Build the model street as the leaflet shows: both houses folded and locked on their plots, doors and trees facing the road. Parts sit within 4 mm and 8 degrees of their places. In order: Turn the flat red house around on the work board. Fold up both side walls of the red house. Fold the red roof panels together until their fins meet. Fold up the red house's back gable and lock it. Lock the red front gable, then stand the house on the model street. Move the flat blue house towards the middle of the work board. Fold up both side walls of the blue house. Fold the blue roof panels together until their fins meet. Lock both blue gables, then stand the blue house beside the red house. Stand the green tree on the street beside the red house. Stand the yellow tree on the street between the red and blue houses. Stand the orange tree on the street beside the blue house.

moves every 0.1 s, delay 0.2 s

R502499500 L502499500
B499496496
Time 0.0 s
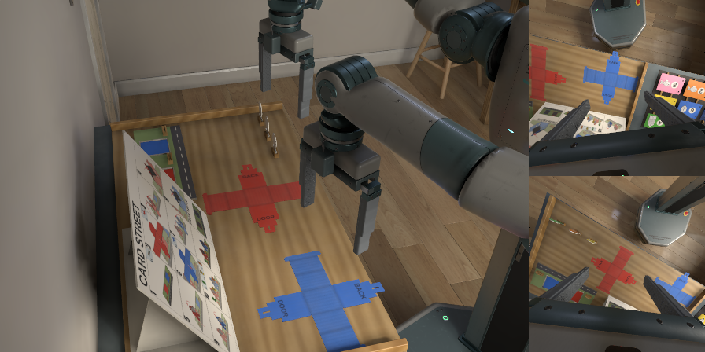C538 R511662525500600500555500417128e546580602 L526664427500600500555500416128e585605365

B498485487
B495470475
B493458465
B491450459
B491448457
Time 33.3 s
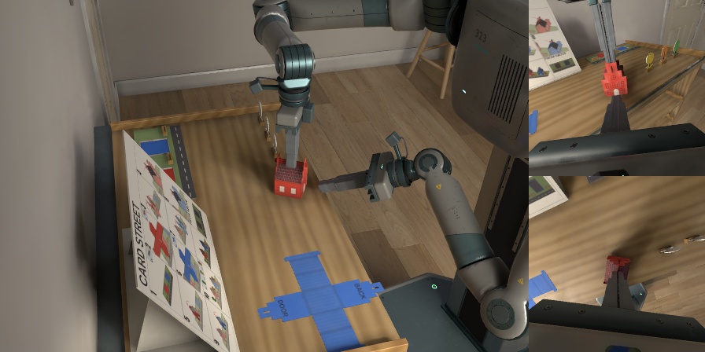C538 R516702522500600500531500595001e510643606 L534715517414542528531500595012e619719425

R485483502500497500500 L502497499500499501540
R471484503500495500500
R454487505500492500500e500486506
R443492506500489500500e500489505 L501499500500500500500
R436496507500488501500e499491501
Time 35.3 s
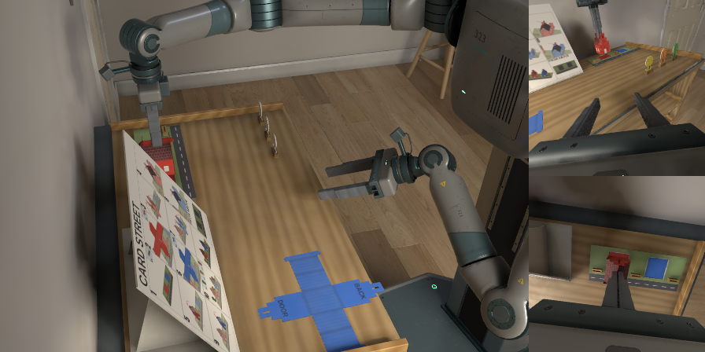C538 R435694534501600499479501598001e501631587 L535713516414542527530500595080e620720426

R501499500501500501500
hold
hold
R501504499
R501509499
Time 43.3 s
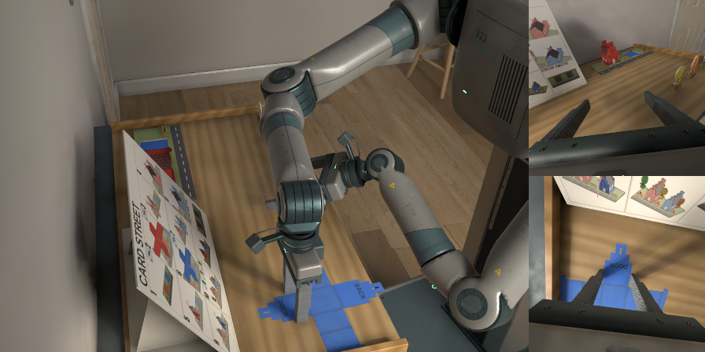C538 R513722432500600500476500597061e514651517 L506713515414542528530500595128e601711425

R501502501503500490500
R501502501501500495500
R502503502499500503500
R502504502497500509500
R502504502497500509500
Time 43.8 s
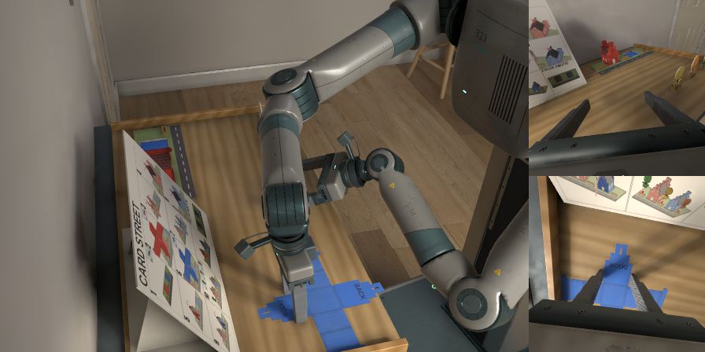C538 R513721432509600502476500597061e515651515 L506714515414542528530500595128e601711425

R501502501
R500497501
R499489502500500500500
R496477506
R493465511
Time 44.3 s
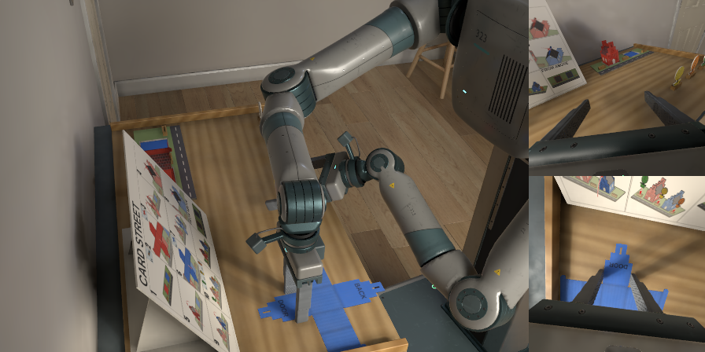C538 R513721432500600500476500597061e514651517 L506714515414542528530500595128e601711425

R487460520
R481461526
R477463531
R475464533
R475464534
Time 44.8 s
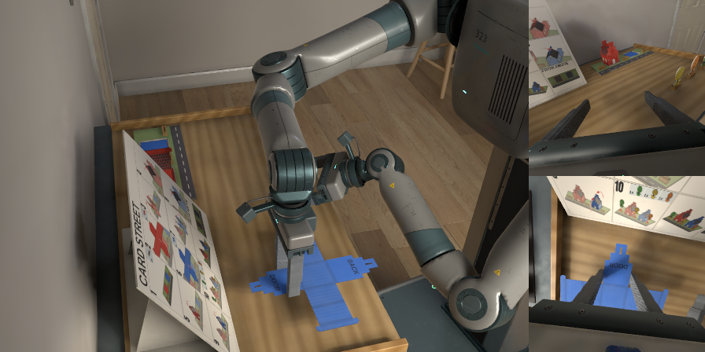C538 R508708439500600500476500597061e509645523 L506713515414542528531500595128e601711425

R475464533
R476464533
R476464533
R476464533e490478527
R475464533e491477527
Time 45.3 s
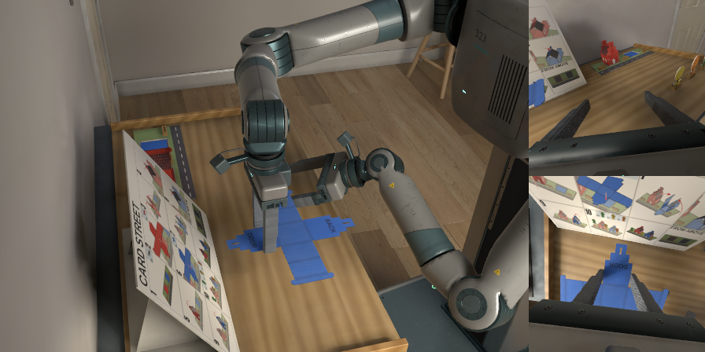C538 R497693453500600499476500597061e503637536 L506713515414542528531500595128e601711425

R475465533e492476526
R476466533e493473529
R479474534501502500500e494472529
R482484536500505500500
R488501540501508500500
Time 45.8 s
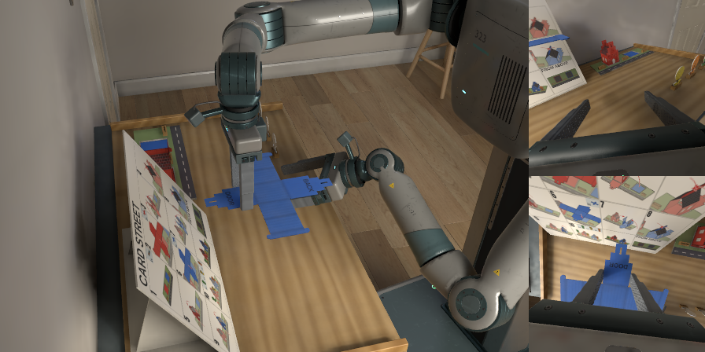C538 R487678467500600500476500597061e499627549 L506714515414542528531500595128e601711425

R493514542500511500500
R496524544501513500500
R497528544500514500500
R498530544500514500500
R499530544500514500500
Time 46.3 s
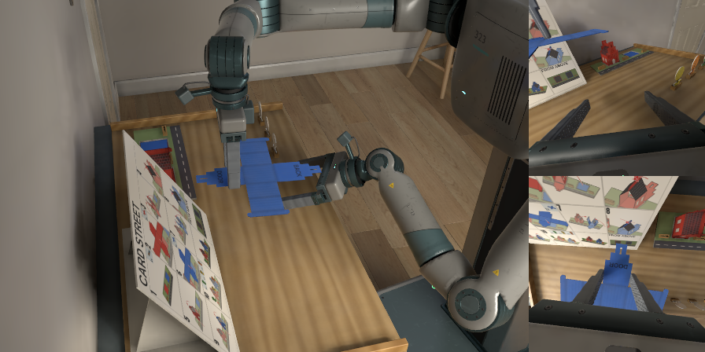C538 R482682487500600500491500600061e498627569 L506714515414542528531500595128e601712425

R499530545500514500500
R499530544500514500500e508514541
R499530544501514500500
R499530544501514500500
R499528543500514500500
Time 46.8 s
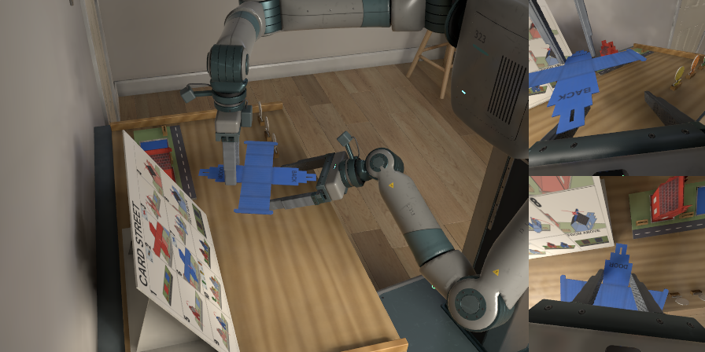C538 R482694504500600500510500599061e501633585 L506713515414542528531500595128e601712425

R498526540500513500500
R499521532500510500500
R500515522500507500500
R501508511
R501502504
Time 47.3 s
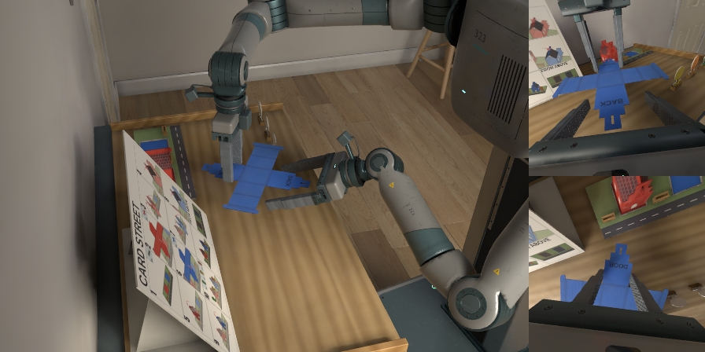C538 R481706521500600500528500596061e506638601 L506714515414542528531500595128e601711425

hold
hold
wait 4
R502505498 L494503501
R503511498 L487508504
R504517498500500498500 L481511505
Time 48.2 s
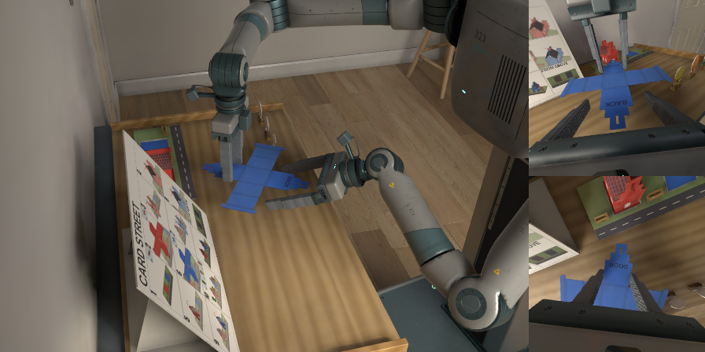C538 R481707523500600500530500595061e508639604 L506714515414542528530500595128e601711425

R504517499499501496500 L482511506
R503515499498501493500 L488507504
R503512499497500492500
R503509499497500491500 L499500500
R503508499497500491513
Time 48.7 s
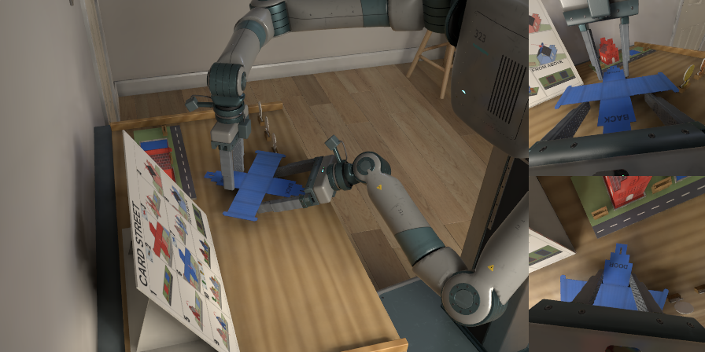C538 R482714522505600498531500595061e508643603 L499718517414542527530500595128e598711427

R502505499
R501502499499500497500
hold
R502497500
R501492500501500502500
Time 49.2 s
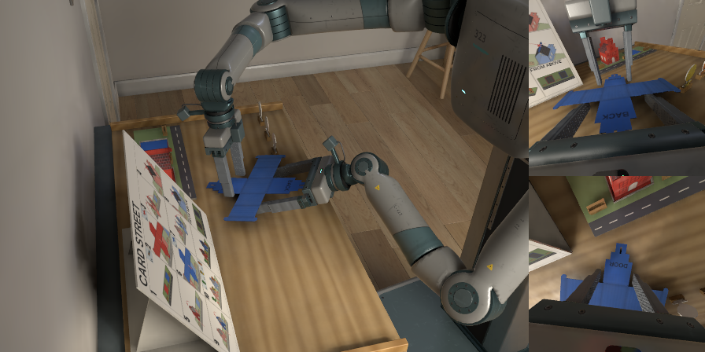C538 R482717522515599495531500595074e508645602 L499718517414542527530500595128e598710427

R502485500502500505460
R509480497503500508460
R519479494503500509460
R530483491503500509460e498492500
R535489490502500508466e497493495
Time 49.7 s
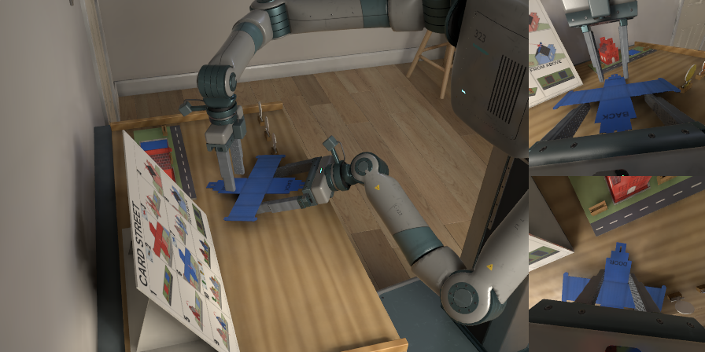C538 R483713522510599497531500595042e508643603 L499718517414542528530500595128e598710427

R535497490e498499494
R530505491501500503500
R521513494
R512519496
R506522498
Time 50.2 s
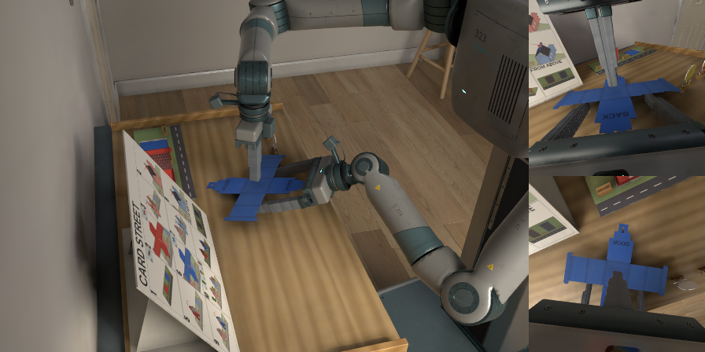C538 R495710518500600500531500595000e507641602 L499718517414542528530500595128e598710427

R502522500
R502520500
R501516500
R502511499
hold
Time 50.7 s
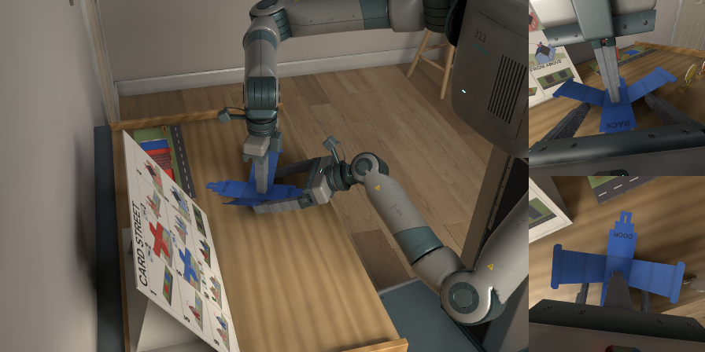C538 R498719517500600500531500595000e508646601 L499718517414542528530500595128e598710427

R501502500
L501499499500500500490
L501499499500500500490
L501499499500500500490
L501499500500500500490
